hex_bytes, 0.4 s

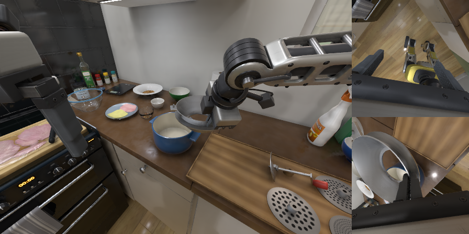R 105 235 314, -3 89 45, 7 45 -89, 4. L -187 123 113, 0 100 0, 100 0 5, 110. Base. Camera 1355, 0 57 82, 100 0 0

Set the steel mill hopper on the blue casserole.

4846DD86E80C9A8B1BFEF800800800800800800000800800800
